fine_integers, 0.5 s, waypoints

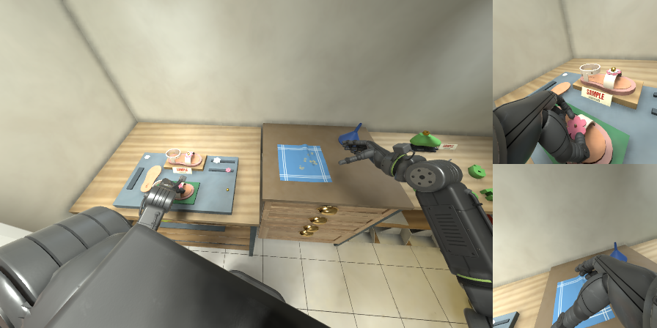R 579 -106 281, 3 84 -55, 100 -6 -5, 81, tips 13 -10 103, 18 89 104, 3 90 105, -11 90 102, -24 88 86. L 332 435 73, 46 -8 -89, -18 -98 -1, 17, tips 14 -19 91, 14 -58 92, 5 -38 54, -9 -36 49, -18 -34 44. Base. Camera 122 31 666, 57 26 -78, 41 -91 0
57896,-10567,28087,-16840,-15462,-8661,8060,1254,-1035,10329,1775,8899,10427,331,8963,10528,-1055,8990,10218,-2363,8786,8575,33200,43498,7308,30052,-2766,7403,1654,1439,-1882,9095,1398,-5835,9202,548,-3757,5445,-870,-3597,4867,-1835,-3416,4427,0,0,0

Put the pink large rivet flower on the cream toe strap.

57903,-10549,28085,-16839,-15462,-8662,8060,1252,-1034,10329,1776,8898,10428,330,8961,10529,-1056,8989,10218,-2364,8784,8576,33176,43502,7308,30049,-2764,7408,2118,1438,-1625,9105,1428,-6223,9208,549,-3708,5553,-869,-3597,4769,-1806,-3411,4436,-2,-8,-3
